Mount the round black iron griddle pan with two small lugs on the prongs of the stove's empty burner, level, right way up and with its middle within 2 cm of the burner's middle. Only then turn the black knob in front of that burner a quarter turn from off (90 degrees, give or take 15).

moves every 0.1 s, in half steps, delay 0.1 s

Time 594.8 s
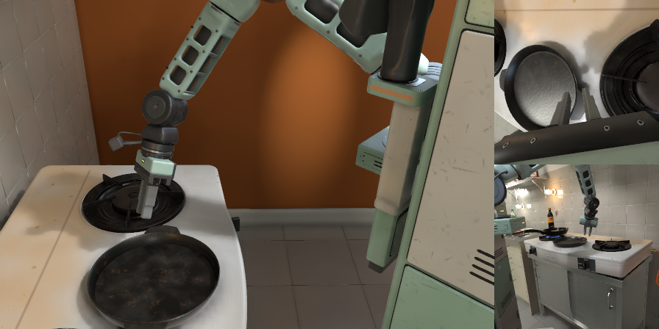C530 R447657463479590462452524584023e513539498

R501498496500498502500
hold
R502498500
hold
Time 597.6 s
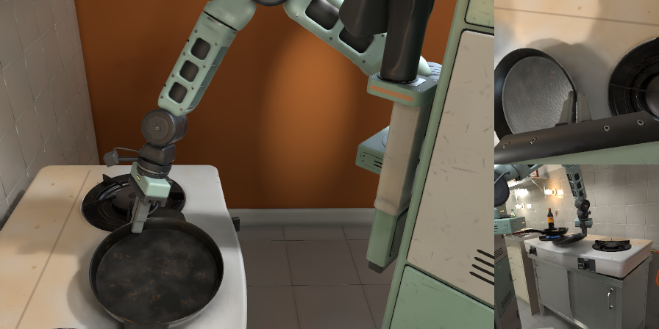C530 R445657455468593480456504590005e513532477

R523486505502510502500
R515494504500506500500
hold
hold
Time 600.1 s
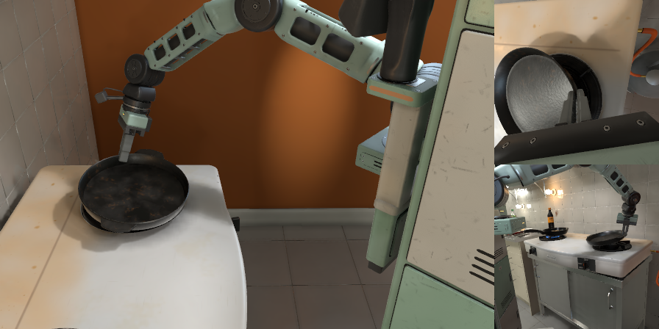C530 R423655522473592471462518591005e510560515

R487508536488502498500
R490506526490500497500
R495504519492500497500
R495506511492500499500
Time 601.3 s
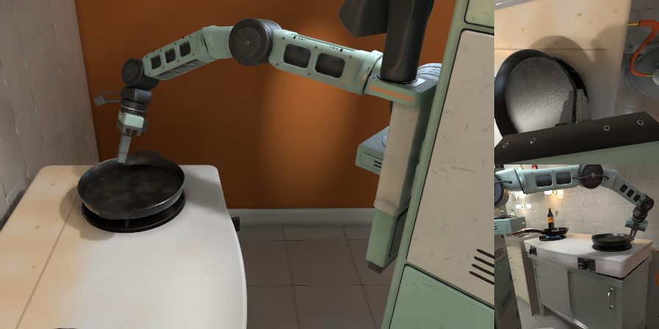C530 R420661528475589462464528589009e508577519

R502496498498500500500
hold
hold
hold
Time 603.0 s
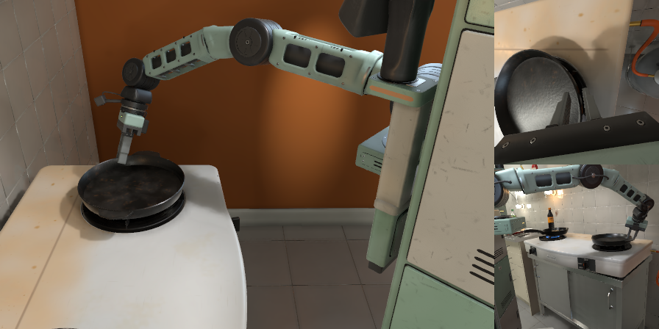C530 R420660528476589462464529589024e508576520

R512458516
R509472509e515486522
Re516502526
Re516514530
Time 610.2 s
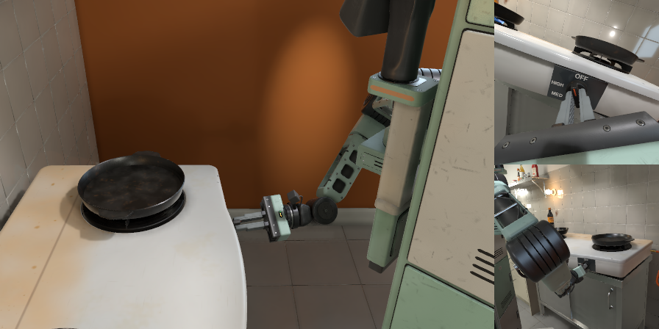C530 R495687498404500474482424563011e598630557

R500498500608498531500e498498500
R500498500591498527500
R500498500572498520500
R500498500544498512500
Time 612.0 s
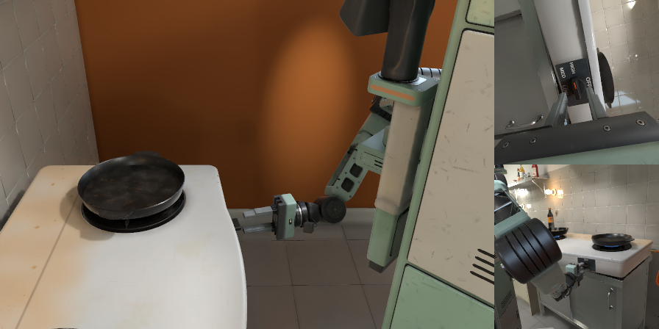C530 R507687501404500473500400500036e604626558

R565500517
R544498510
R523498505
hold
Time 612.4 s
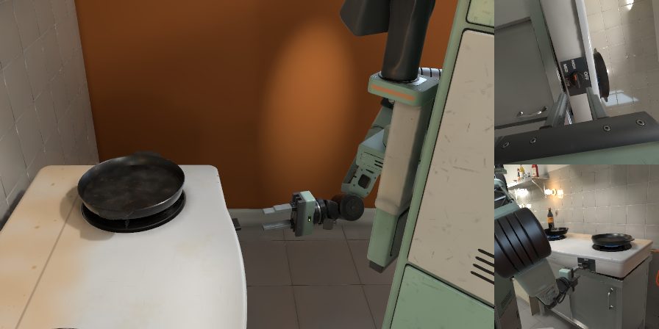C530 R515687503404500473500400500036e609622559

hold
hold
hold
hold
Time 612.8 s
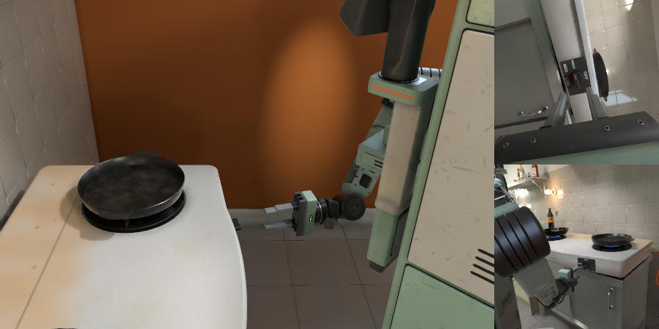C530 R515687503404500473500400500036e609622559

hold
hold
hold
hold
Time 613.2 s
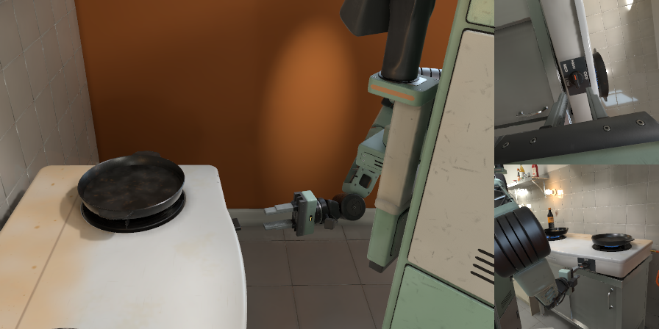C530 R515687503404500473500400500036e609622559

done
